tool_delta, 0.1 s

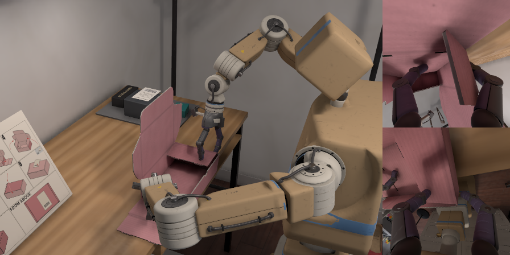R 85 820 1279, -8 98 -20, 63 20 75, 61, tips 0 -40 146, 0 38 147. L -86 873 1144, -9 60 79, -98 -18 3, 76, tips 0 47 146, 0 -46 145. Base. Camera 897, 2 49 87, 100 -3 0

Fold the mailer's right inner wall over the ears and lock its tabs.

R504500500492503488500t500501500i500501500 L509499504499502502499t500498500i500500501 B500500500
